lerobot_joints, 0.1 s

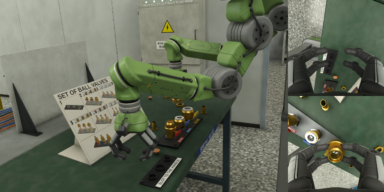R joints -16 -37 72 67 134 128 -157, 398 -111 133, -1 -1 -100, 61 -79 1, 29, tips 19 -24 130, 18 21 130, -18 21 130, -18 -23 131. L joints 49 -21 45 86 125 142 -91, 304 455 132, 0 0 -100, 97 23 0, 37, tips 19 27 130, 18 -26 131, -18 -26 130, -18 26 131. Torso joints 844. Base. Camera -83 1045 532, 48 -83 -29, -88 -48 -8
{"right_j1.pos": -15.8, "right_j2.pos": -37.3, "right_j3.pos": 72.2, "right_j4.pos": 66.5, "right_j5.pos": 133.9, "right_j6.pos": 127.5, "right_j7.pos": -157.3, "right_grip.pos": 23, "right_thumb_x.pos": 18.6, "right_thumb_y.pos": -23.9, "right_thumb_z.pos": 130.2, "right_index_x.pos": 18.4, "right_index_y.pos": 21.0, "right_index_z.pos": 130.5, "right_middle_x.pos": -18.4, "right_middle_y.pos": 20.7, "right_middle_z.pos": 130.4, "right_ring_x.pos": -18.4, "right_ring_y.pos": -23.1, "right_ring_z.pos": 130.8, "left_j1.pos": 49.2, "left_j2.pos": -20.8, "left_j3.pos": 44.8, "left_j4.pos": 85.9, "left_j5.pos": 124.5, "left_j6.pos": 142.2, "left_j7.pos": -91.5, "left_grip.pos": 29, "left_thumb_x.pos": 18.7, "left_thumb_y.pos": 26.5, "left_thumb_z.pos": 130.3, "left_index_x.pos": 18.4, "left_index_y.pos": -26.4, "left_index_z.pos": 130.6, "left_middle_x.pos": -18.4, "left_middle_y.pos": -26.2, "left_middle_z.pos": 130.1, "left_ring_x.pos": -18.4, "left_ring_y.pos": 26.4, "left_ring_z.pos": 130.8, "t1.pos": 844.2, "forward.pos": 0.0, "left.pos": 0.0, "turn_left.pos": 0.0}

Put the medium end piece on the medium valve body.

{"right_j1.pos": -25.8, "right_j2.pos": -36.5, "right_j3.pos": 69.3, "right_j4.pos": 66.0, "right_j5.pos": 137.4, "right_j6.pos": 122.8, "right_j7.pos": -161.6, "right_grip.pos": 11, "right_thumb_x.pos": 18.3, "right_thumb_y.pos": -15.0, "right_thumb_z.pos": 126.1, "right_index_x.pos": 18.4, "right_index_y.pos": 6.0, "right_index_z.pos": 123.4, "right_middle_x.pos": -18.4, "right_middle_y.pos": 6.8, "right_middle_z.pos": 123.4, "right_ring_x.pos": -18.4, "right_ring_y.pos": -7.0, "right_ring_z.pos": 122.8, "left_j1.pos": 49.3, "left_j2.pos": -20.9, "left_j3.pos": 44.8, "left_j4.pos": 86.0, "left_j5.pos": 124.6, "left_j6.pos": 142.2, "left_j7.pos": -91.5, "left_grip.pos": 29, "left_thumb_x.pos": 18.7, "left_thumb_y.pos": 25.7, "left_thumb_z.pos": 130.1, "left_index_x.pos": 18.4, "left_index_y.pos": -26.5, "left_index_z.pos": 130.6, "left_middle_x.pos": -18.4, "left_middle_y.pos": -26.3, "left_middle_z.pos": 130.0, "left_ring_x.pos": -18.4, "left_ring_y.pos": 26.1, "left_ring_z.pos": 130.7, "t1.pos": 844.2, "forward.pos": 0.2, "left.pos": 0.0, "turn_left.pos": 0.0}
